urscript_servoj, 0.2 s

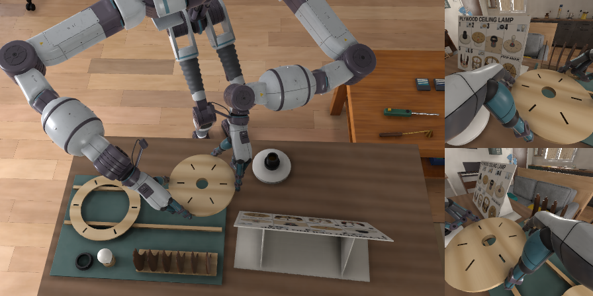R joints 92 85 -74 109 102 -36 18, 663 -394 99, -6 49 -87, 99 12 0, 90, tips 21 -17 151, 22 132 151, 8 54 93. L joints 97 20 -81 118 27 -83 112, 639 -210 97, 7 -49 -87, -99 -15 0, 90, tips 20 18 150, 22 -132 152, 8 -54 93. Torso joints 394. Base. Camera 1276 -448 1394, -48 17 -86, 40 91 -4
servoj([1.6088, 1.4769, -1.2879, 1.9100, 1.7742, -0.6293, 0.3150]) # right
rq_move(63) # right
set_thumb([0.021, -0.017, 0.151]) # right
set_index([0.022, 0.132, 0.151]) # right
set_middle([0.008, 0.054, 0.093]) # right
servoj([1.6865, 0.3413, -1.4201, 2.0513, 0.4749, -1.4443, 1.9513]) # left
rq_move(62) # left
set_thumb([0.020, 0.018, 0.150]) # left
set_index([0.022, -0.132, 0.152]) # left
set_middle([0.008, -0.054, 0.093]) # left
set_torso([0.394])
set_base([0.000, 0.000, 0.0000])

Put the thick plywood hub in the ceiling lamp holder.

servoj([1.6190, 1.4753, -1.3010, 2.0452, 1.5352, -0.6029, 0.6295]) # right
rq_move(95) # right
set_thumb([0.031, -0.003, 0.155]) # right
set_index([0.027, 0.114, 0.157]) # right
servoj([1.6929, 0.4516, -1.4024, 2.1185, 0.5329, -1.3657, 1.8845]) # left
rq_move(95) # left
set_thumb([0.033, 0.002, 0.155]) # left
set_index([0.026, -0.119, 0.156]) # left
set_base([0.000, 0.000, -0.0004])
